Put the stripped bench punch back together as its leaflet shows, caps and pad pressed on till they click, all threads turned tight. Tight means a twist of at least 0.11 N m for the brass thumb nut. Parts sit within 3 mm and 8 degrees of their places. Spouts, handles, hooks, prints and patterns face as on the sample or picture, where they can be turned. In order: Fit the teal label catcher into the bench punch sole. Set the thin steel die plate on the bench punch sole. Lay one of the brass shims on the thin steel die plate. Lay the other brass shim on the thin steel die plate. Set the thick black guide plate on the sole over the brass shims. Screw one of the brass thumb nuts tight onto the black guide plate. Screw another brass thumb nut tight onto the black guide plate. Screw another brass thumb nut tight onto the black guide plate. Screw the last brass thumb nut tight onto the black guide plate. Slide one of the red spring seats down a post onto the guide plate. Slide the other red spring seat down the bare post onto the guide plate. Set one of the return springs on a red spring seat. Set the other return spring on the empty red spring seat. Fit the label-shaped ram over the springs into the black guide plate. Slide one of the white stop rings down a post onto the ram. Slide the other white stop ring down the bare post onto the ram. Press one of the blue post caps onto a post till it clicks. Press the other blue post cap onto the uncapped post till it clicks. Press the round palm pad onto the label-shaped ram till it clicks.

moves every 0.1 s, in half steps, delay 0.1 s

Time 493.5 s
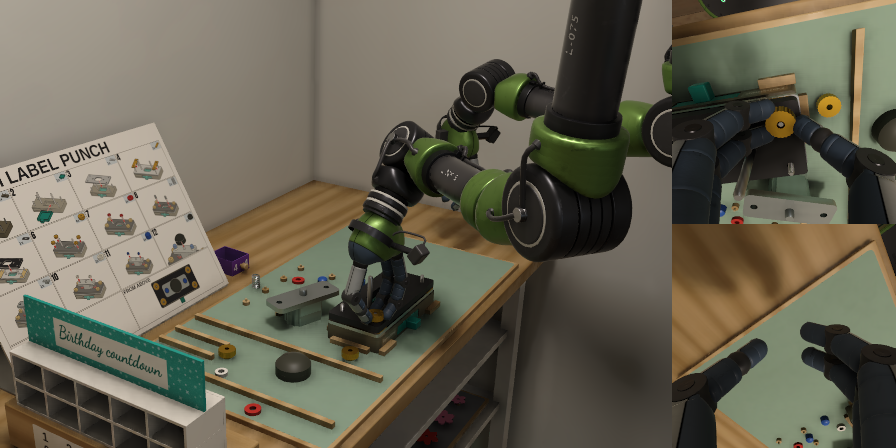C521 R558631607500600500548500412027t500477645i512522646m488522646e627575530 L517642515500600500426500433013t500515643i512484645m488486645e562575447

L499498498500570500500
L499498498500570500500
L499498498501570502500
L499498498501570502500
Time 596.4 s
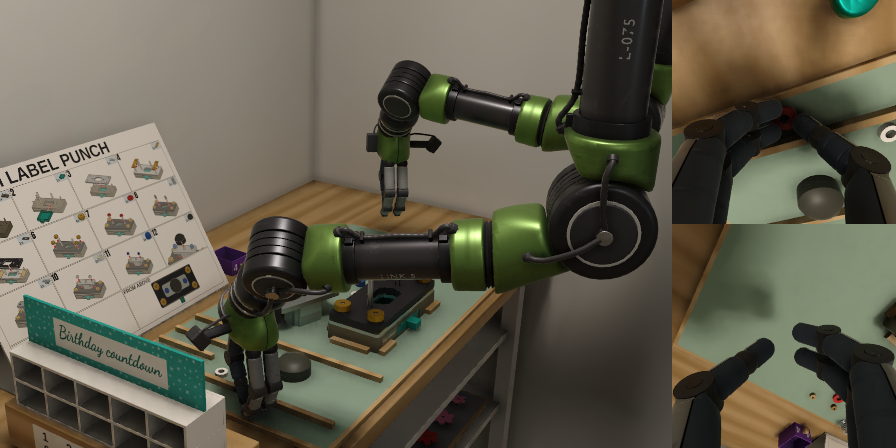C521 R527631597500600500516500401015t500483645i512515646m488516646e609574542 L476652473499600500445499583008t500516647i512490646m488491648e568575441

hold
Lm500505498
Lt500495498i500505498
hold
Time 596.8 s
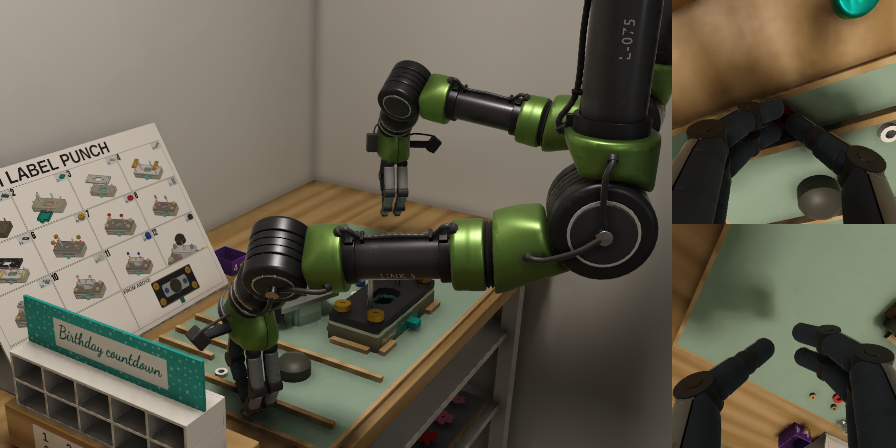C521 R527631597500600500516500401015t500483645i512515646m488516646e608574542 L476652473499600500445499583002t500510645i512491647m488491647e568575441

Lt500493497i500506497m500506497
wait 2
L506500499
L506492499
L507480503499502498500
L512466512500504500500
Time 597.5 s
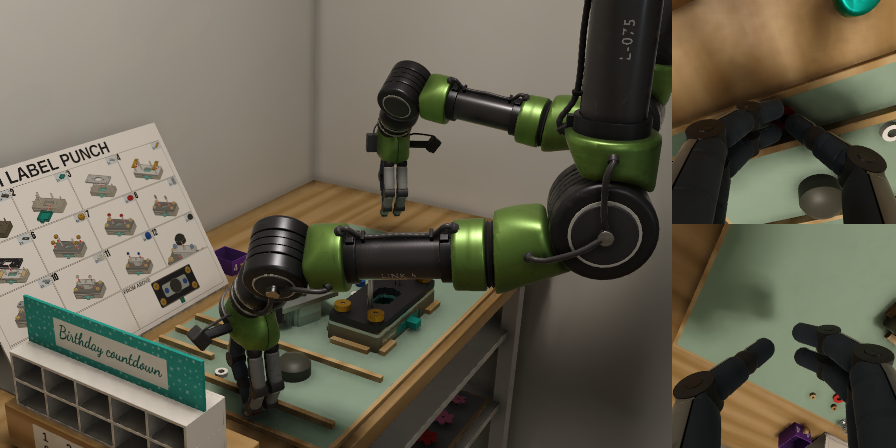C521 R527631597500600500516500401015t500483645i512515646m488516646e608574542 L477651473500600500445500583002t500510645i512491646m488491646e569575441

L527456533500508500500
L547454558500514500500
L565448584500520500500
L576442601500524500500
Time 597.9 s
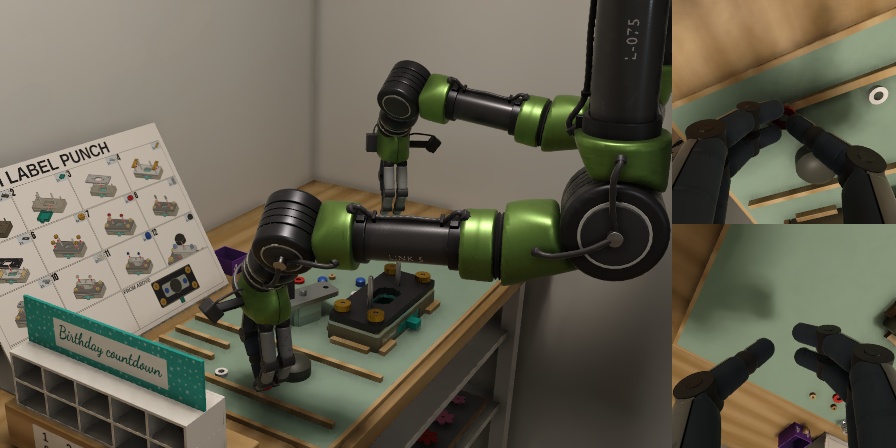C521 R527631596500600500516500401015t500483645i512515646m488516646e609574542 L481644479500600500450500586002t500510645i512491646m488491646e572575440

L581438610500526500500
L586436614500526500500
L587436613502526499500
L587436613502528499500
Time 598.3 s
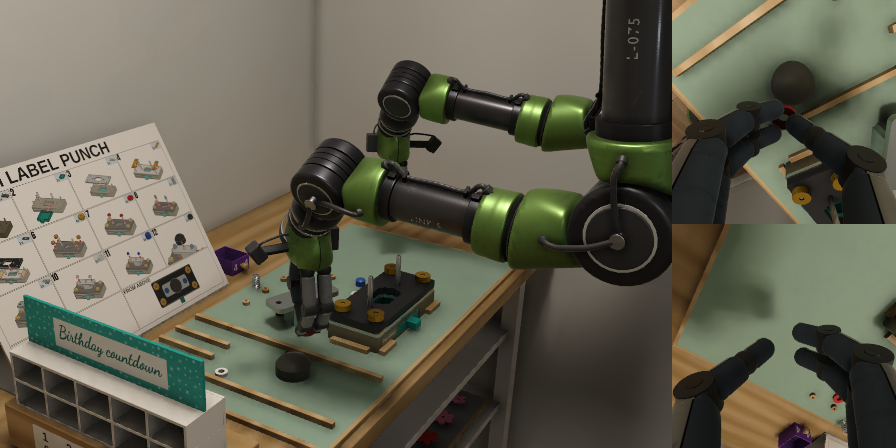C521 R527631597500600500516500401015t500483645i512515646m488516646e609574542 L495634498499600499463501593002t500510645i512491646m488491646e575575436

L587436613502528499500
L584438611502526499500
L574444598501522497500
L562456582501518497500
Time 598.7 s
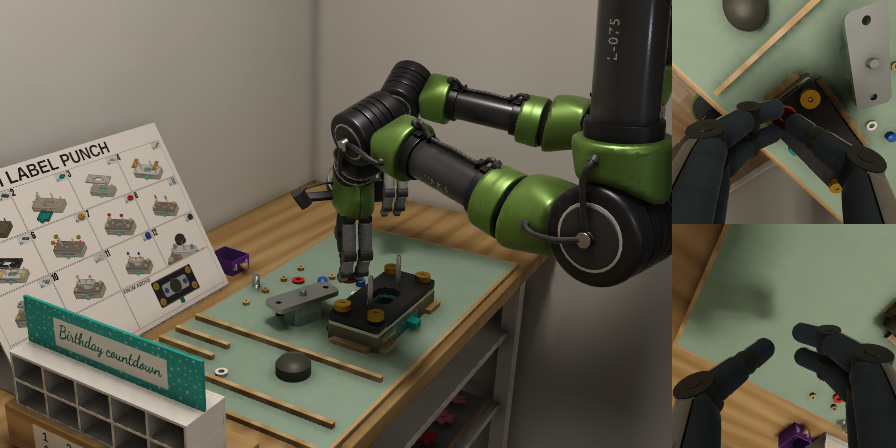C521 R527631597500600500516500401015t500483645i512515646m488516646e608574542 L509623517499600499478500598002t500510645i512491646m488491646e571575434

L540480555502512499500
L524504528502508499500
L511512510
hold
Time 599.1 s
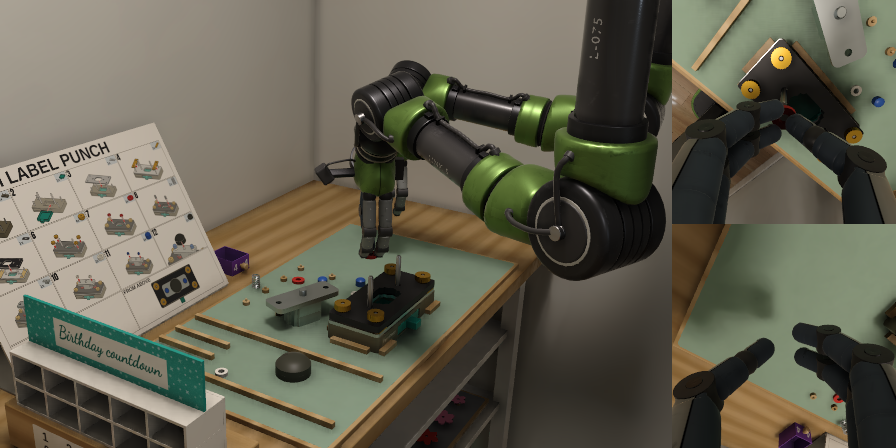C521 R527631597500600500516500401015t500483645i512515646m488516646e609574542 L516621526499600499485501599002t500510645i512491646m488491646e566575438

L502504499
hold
hold
hold
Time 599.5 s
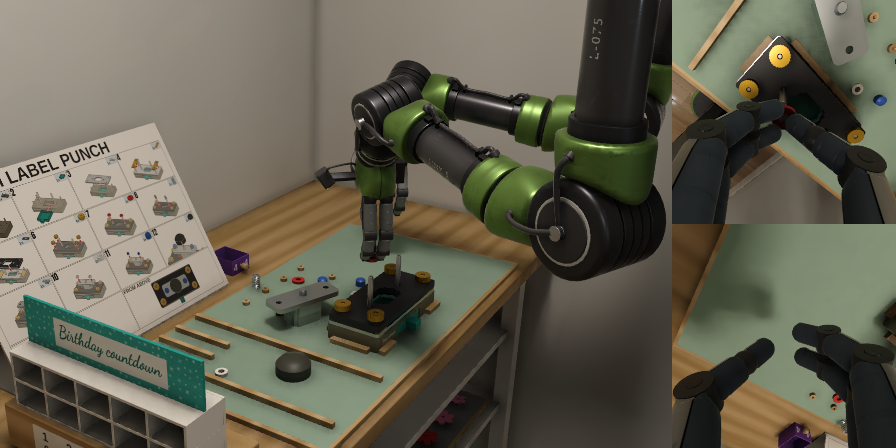C521 R527631597500600500516500401015t500483645i512515646m488516646e609574542 L516622526500600500486500599002t500510645i512491646m488491646e566575438

L501510497
L501520495502500499500
L501530495
L501534495
L501530497
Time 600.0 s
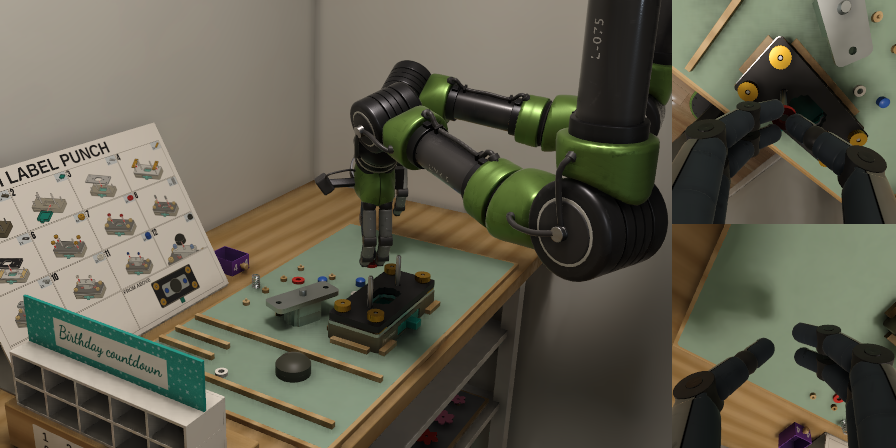C521 R527631597500600500516500401015t500483645i512515646m488516646e609574542 L516624526500600500486500599002t500510645i512491646m488491646e567575437

L502526499
L502532499
L502544499
L502554499
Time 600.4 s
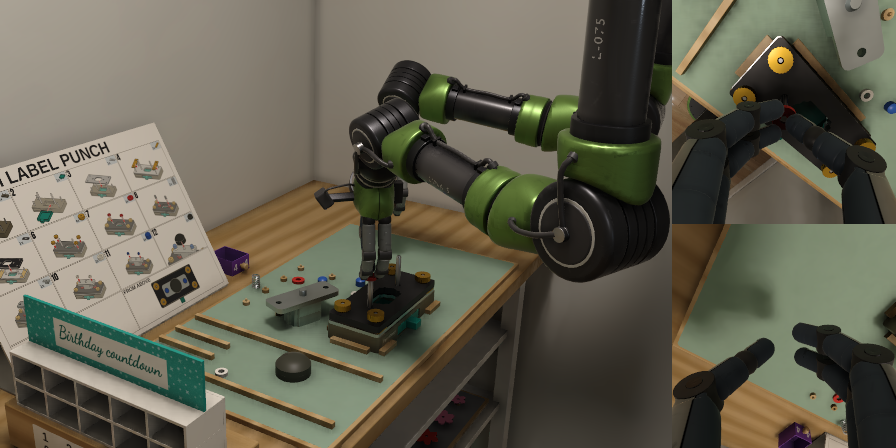C521 R527631597500600500516500401015t500483645i512515646m488516646e609574542 L516630526500600500486500599002t500510645i512491646m488491646e567575437

L501556497
L501548497
L501536497
L501522497
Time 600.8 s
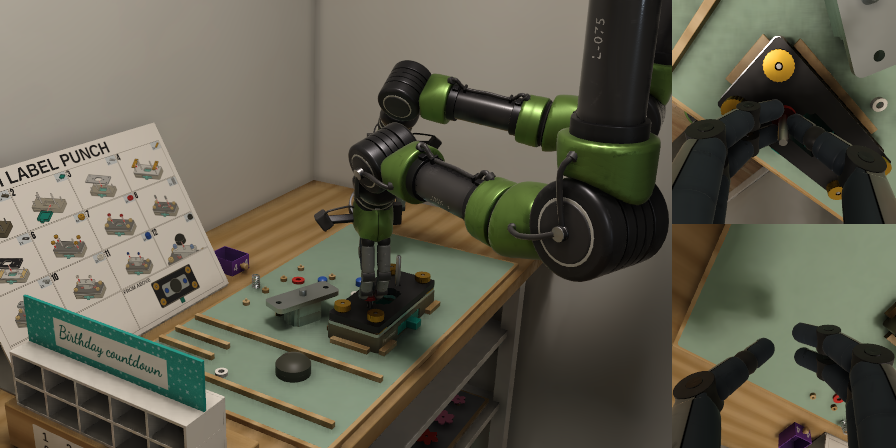C521 R528631597500600500516500401015t500483645i512515646m488516646e609574542 L516638526500600500486500599002t500510644i512491646m488491646e567575437

hold
hold
hold
Li500507498
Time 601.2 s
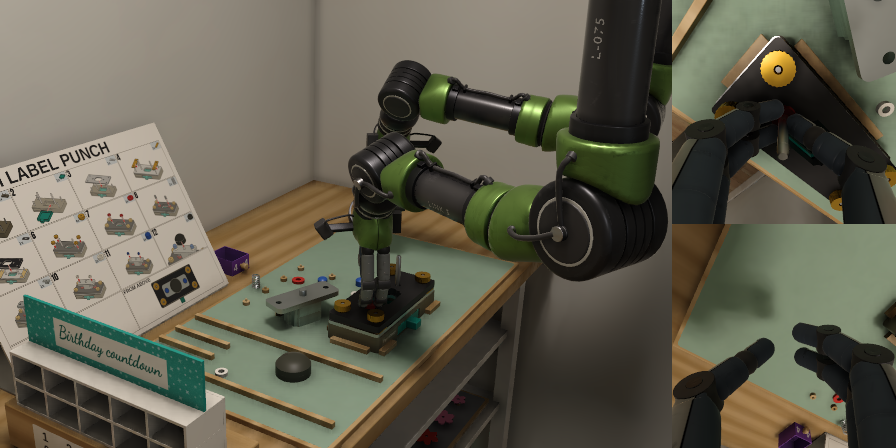C521 R528631597500600500516500401015t500483645i512515646m488516646e608574542 L516641526500600500486500599002t500510644i512491646m488491647e567575437

Lt500496498i500503498m500504498
Lt500503500i500497499m500498499
Lt500507501i500493500m500494500
Lt500507502i500493501m500493501
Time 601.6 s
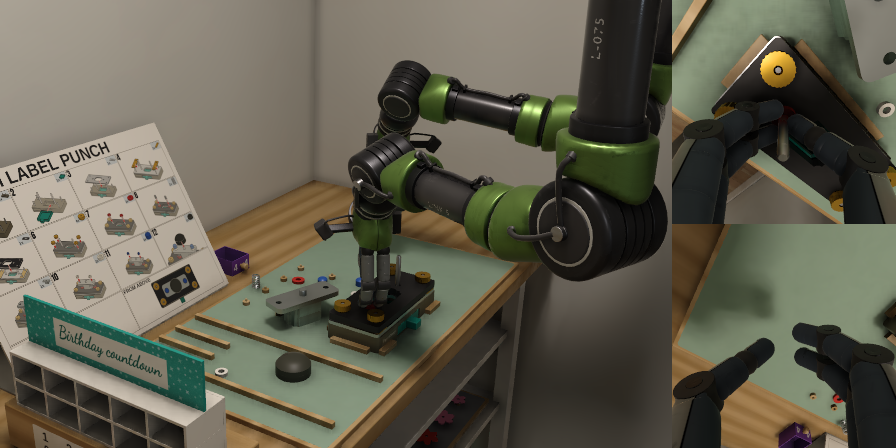C521 R527631597500600500516500401015t500483645i512515646m488516646e608574542 L516641526500600500486500599004t500511644i512490645m488490646e567575437

Lt500506502m500495501
Lt500504501
Lt500503500
Lt500501500
Lt500499500
Lt500498500
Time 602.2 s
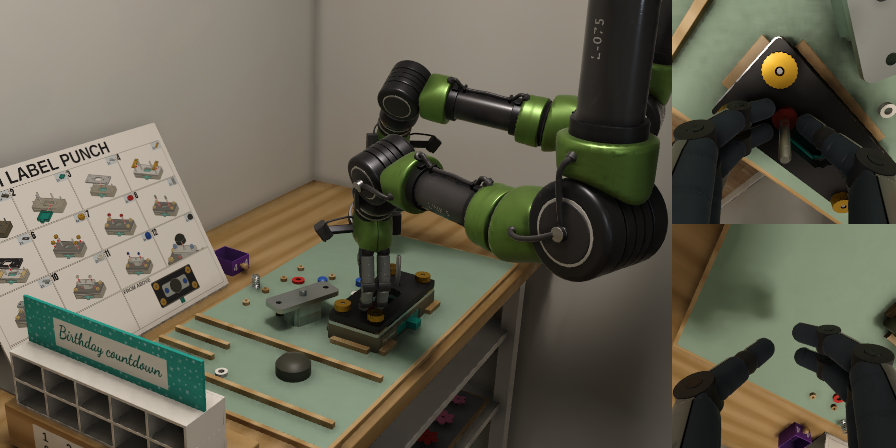C521 R527631597500600500516500401015t500483645i512515646m488516646e609574542 L516641526500600500486500599017t500518646i512484647m488484647e567575437

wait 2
L502482499
L502464499
L502436499
L498420504t500503500i500497500m500497500
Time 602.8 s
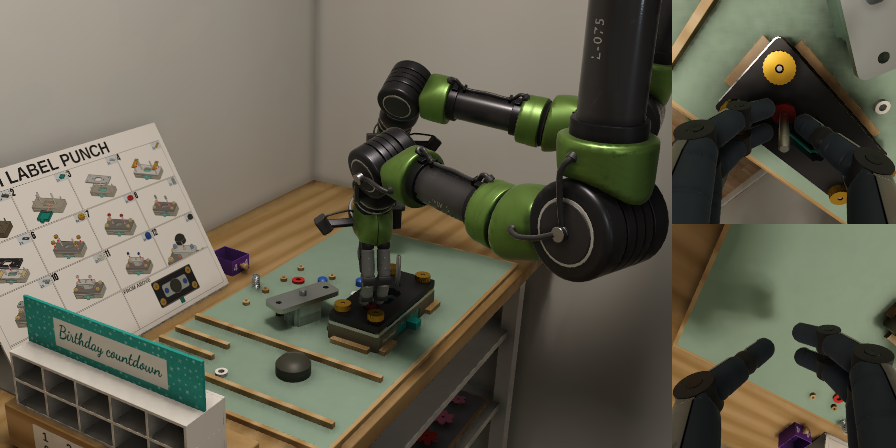C521 R527631597500600500516500401015t500483645i512515646m488516646e609574542 L516638526500600500486500599016t500517646i512484647m488484647e567575437

L483424529
L461446559
L441480592
L428508612
